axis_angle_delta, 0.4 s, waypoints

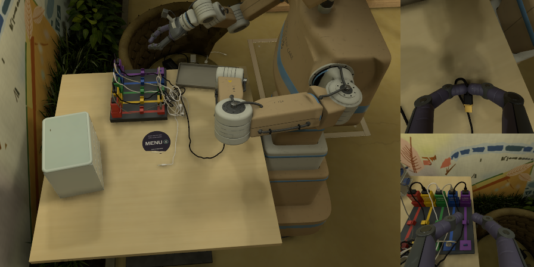R 556 -165 181, 81 -1 -59, -1 -100 0, 14, tips 0 -15 146, 0 15 147. L 279 89 29, -9 -22 -97, -94 34 1, 0, tips 0 8 130, 0 -7 131. Base. Camera 429 899 1124, -3 -57 -82, -100 4 1

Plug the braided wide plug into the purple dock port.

right position: 0.0 0.0 0.0; gripper: 1.3; thumb: 0.0 0.0 0.0; index: 0.0 0.0 0.0
left position: 0.2 -0.9 -0.3; rotation: -0.14 -0.29 0.95 2.0; thumb: 0.0 -0.3 -0.2; index: 0.0 0.6 -0.3
base: 0.0 0.0 0.0
